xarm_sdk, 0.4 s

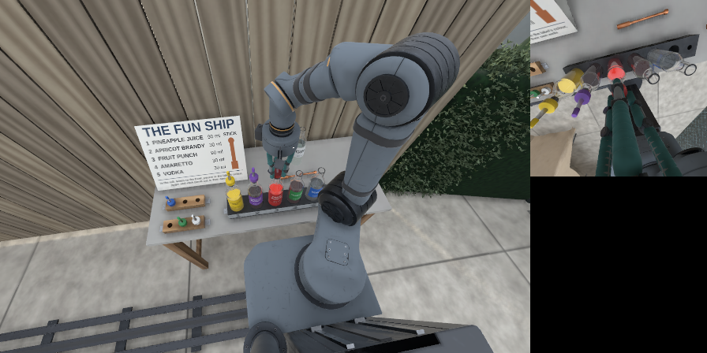R 390 58 264, 0 0 -100, 49 -87 0, 30. Camera 9 158 839, 54 -8 -84, -15 -99 0
arm.set_servo_cartesian([389.9, 57.5, 263.5, -179.9, 0.0, 29.6])
arm.set_gripper_position(197)

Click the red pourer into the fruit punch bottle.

arm.set_servo_cartesian([389.8, 57.5, 252.7, -179.9, 0.0, 29.7])
arm.set_gripper_position(119)
